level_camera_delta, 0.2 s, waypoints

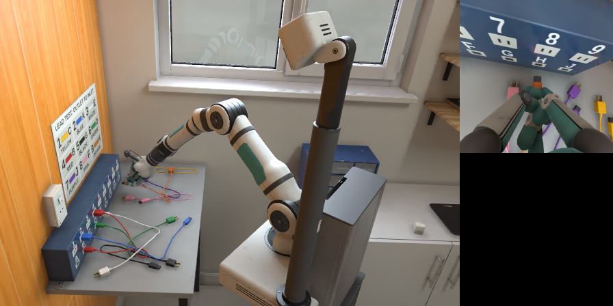R -383 877 1314, -68 73 5, 51 42 75, 14, tips 0 24 108, -23 9 82, 9 9 145, 4 -7 129, -8 -7 144. Base. Camera 944, 3 48 88, 100 -5 0

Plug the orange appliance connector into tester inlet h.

R494519502503505501502t500504492i503498512m488486487r505496493l511512491
